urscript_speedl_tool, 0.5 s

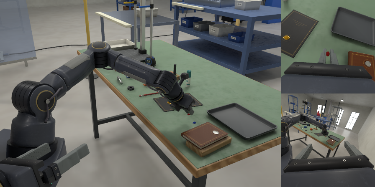R -156 322 409, 54 7 84, 80 -35 -48, 110. L 209 555 973, 53 77 36, 63 -7 -77, 12. Camera 610, 0 44 90, 100 0 0

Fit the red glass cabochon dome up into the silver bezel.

speedl(in_tool([0.000, 0.000, 0.000, 0.00, 0.00, 0.00]), a=5) # right
rq_move(0) # right
speedl(in_tool([0.011, 0.065, -0.020, -0.54, 0.08, 0.49]), a=5) # left
rq_move(233) # left
